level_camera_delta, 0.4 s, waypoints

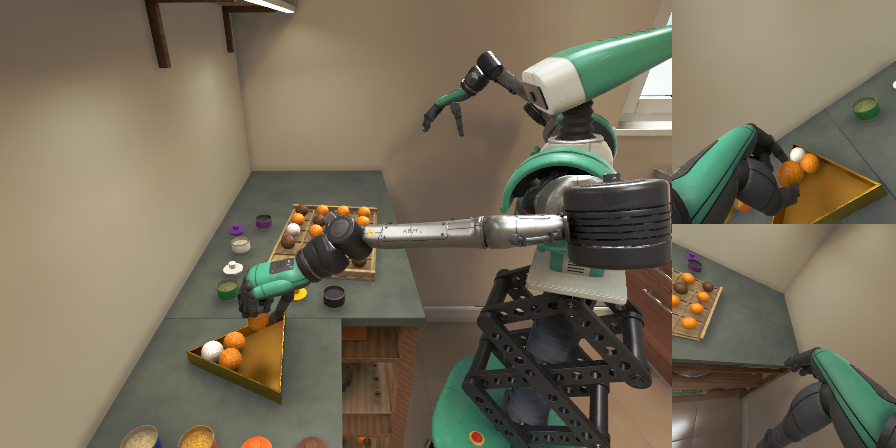R 343 293 1174, 0 100 0, -84 0 54, 96, tips 15 -12 123, 21 106 124, 4 106 125, -13 107 122, -28 104 102. L -138 442 489, -30 95 -2, 95 30 7, 19, tips 15 -23 124, 15 -69 125, 7 -44 68, -10 -41 60, -22 -40 55. Camera 544, 0 47 88, 100 1 0

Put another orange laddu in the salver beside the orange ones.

R500500500 L491522454500499502485t500496499i499504499m500500500r500500500l500500501
